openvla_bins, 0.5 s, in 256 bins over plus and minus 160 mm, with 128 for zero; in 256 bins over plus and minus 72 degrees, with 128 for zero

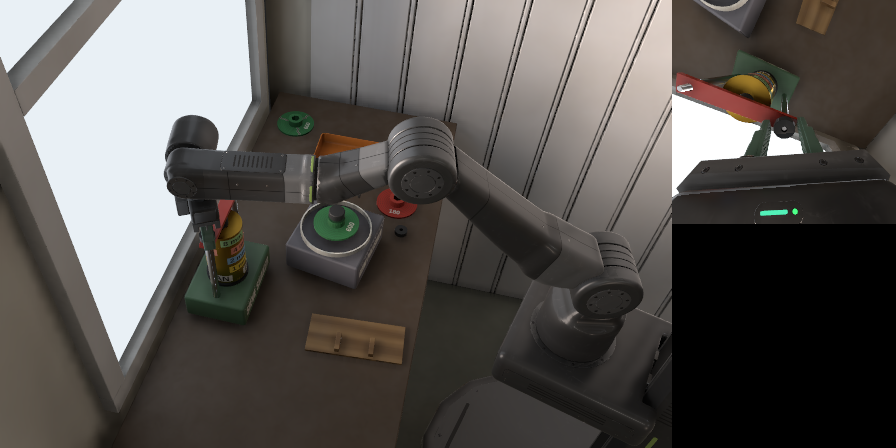R -238 19 1299, -3 66 75, 26 73 -63, 38. Camera 1250, 3 -66 -75

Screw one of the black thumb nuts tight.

128 128 128 131 62 53 88
